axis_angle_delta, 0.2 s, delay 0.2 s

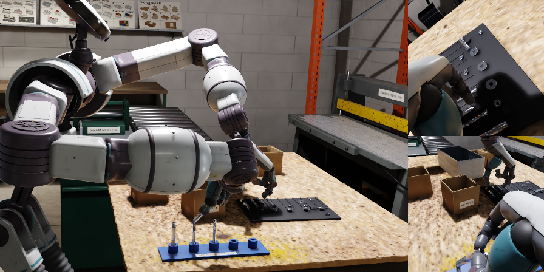R 512 -400 127, -42 24 -88, 42 91 5, 0, tips 24 45 132, 27 71 135, 8 56 78. L 667 -33 60, -18 -3 -98, -97 -17 18, 41, tips 21 -16 147, 22 -100 148, 8 -54 93. Base. Camera 481 -1726 615, 1 98 -21, 100 0 4

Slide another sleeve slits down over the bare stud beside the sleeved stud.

right position: -0.5 0.2 0.1; rotation: -0.28 -0.96 0.07 3.4; thumb: 0.1 0.6 -0.3; index: 0.1 -0.6 -0.3; middle: 0.0 0.0 0.0
left position: 0.0 0.0 0.0; thumb: 0.1 0.0 0.0; middle: 0.0 0.0 0.0
base: 0.0 0.0 0.0
